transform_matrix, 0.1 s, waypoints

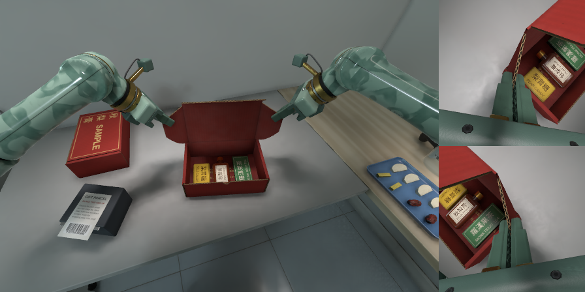R 574 -166 201, 29 51 -81, 86 -50 -1, 2. L 553 142 202, 36 -46 -81, -78 -62 1, 2. Base. Head 0 48. Camera 147 0 547, 67 0 -74, 0 -100 0
right matrix: 0.414 0.863 0.288 0.574 0.699 -0.504 0.506 -0.166 0.583 -0.008 -0.813 0.201; gripper: 0.002
left matrix: 0.511 -0.781 0.358 0.553 -0.633 -0.624 -0.458 0.142 0.581 0.008 -0.814 0.202; gripper: 0.002
base: 0.000 0.000 0.000
head: -0.001 0.837

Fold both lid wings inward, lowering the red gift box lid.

right matrix: 0.516 0.778 0.359 0.568 0.632 -0.629 0.452 -0.159 0.577 -0.007 -0.816 0.201; gripper: 0.000
left matrix: 0.605 -0.679 0.417 0.548 -0.554 -0.734 -0.393 0.135 0.573 0.007 -0.820 0.201; gripper: 0.000
base: 0.000 0.001 0.000
head: 0.005 0.835
